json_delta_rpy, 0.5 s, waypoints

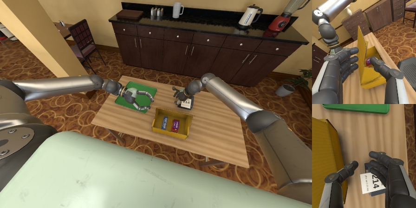R 631 -6 143, 21 34 -92, 98 -6 21, 26, tips 0 -23 145, 23 21 147, 0 21 147, -23 21 147. L 439 147 300, -2 -95 -32, -85 19 -50, 27, tips 0 23 145, 23 -21 147, 0 -21 146, -23 -21 147. Base. Head 16 56. Camera 124 21 801, 53 15 -83, 27 -96 0

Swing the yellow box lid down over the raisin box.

{"right": {"position": {"x": -12.8, "y": -6.0, "z": -32.8}, "grip": 0.44, "thumb": {"thumb_x": 0.0, "thumb_y": -15.9, "thumb_z": 0.1}, "index": {"index_x": 0.0, "index_y": 16.8, "index_z": 0.1}, "middle": {"middle_x": 0.0, "middle_y": 15.9, "middle_z": 0.1}, "ring": {"ring_x": 0.0, "ring_y": 16.4, "ring_z": 0.1}}, "left": {"position": {"x": -3.2, "y": -45.3, "z": -16.1}, "rotation": {"roll": -0.5, "pitch": 1.5, "yaw": 0.0}, "grip": 0.10, "thumb": {"thumb_x": 0.0, "thumb_y": -8.0, "thumb_z": 0.0}, "index": {"index_x": 0.0, "index_y": 8.2, "index_z": 0.0}, "middle": {"middle_x": 0.0, "middle_y": 7.5, "middle_z": 0.0}, "ring": {"ring_x": 0.0, "ring_y": 9.4, "ring_z": 0.0}}, "base": {"forward": 0.2, "left": 0.0, "turn_left": 0.0}}
